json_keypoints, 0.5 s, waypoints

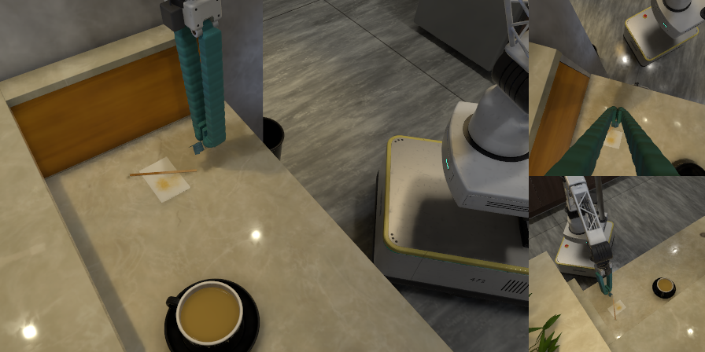R 793 432 893, 0 0 -100, -80 59 0, 0. Camera 557 1057 1570, 12 -61 -78, -98 -19 0
{"arm": {"points": [793.4, 432.2, 1012.7, 801.4, 426.3, 892.7, 785.3, 438.2, 892.7]}}

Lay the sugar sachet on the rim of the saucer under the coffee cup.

{"arm": {"points": [691.7, 590.0, 1012.4, 699.7, 583.8, 892.4, 683.0, 594.8, 892.4]}}
